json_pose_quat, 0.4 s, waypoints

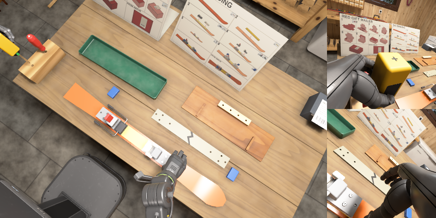R 493 -319 152, 0 0 -100, 100 0 0, 74, tips 13 -4 105, 18 83 105, 3 83 106, -11 83 102, -23 81 89. L 484 409 252, -9 -81 -58, -100 9 3, 36, tips 13 -15 105, 17 -63 105, 3 -64 106, -11 -64 102, -24 -58 92. Base. Camera 475 -282 972, 20 12 -97, 58 -81 2
{"right": {"position": [0.493, -0.319, 0.152], "rotation": [0.001, -0.706, -0.708, 0.001], "gripper": 0.074, "thumb": [0.013, -0.004, 0.105], "index": [0.018, 0.083, 0.105], "middle": [0.003, 0.083, 0.106], "ring": [-0.011, 0.083, 0.102], "little": [-0.023, 0.081, 0.089]}, "left": {"position": [0.484, 0.409, 0.252], "rotation": [0.350, 0.605, -0.650, 0.300], "gripper": 0.036, "thumb": [0.013, -0.015, 0.105], "index": [0.017, -0.063, 0.105], "middle": [0.003, -0.064, 0.106], "ring": [-0.011, -0.064, 0.102], "little": [-0.024, -0.058, 0.092]}, "base": [0.000, 0.000, 0.000]}

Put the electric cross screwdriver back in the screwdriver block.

{"right": {"rotation": [0.001, -0.706, -0.708, 0.000], "little": [-0.023, 0.083, 0.088]}, "left": {"position": [0.482, 0.414, 0.244], "rotation": [0.351, 0.604, -0.651, 0.297], "gripper": 0.021, "thumb": [0.014, -0.045, 0.096], "index": [0.017, -0.048, 0.102], "middle": [0.003, -0.054, 0.103], "ring": [-0.010, -0.059, 0.101], "little": [-0.023, -0.058, 0.092]}}
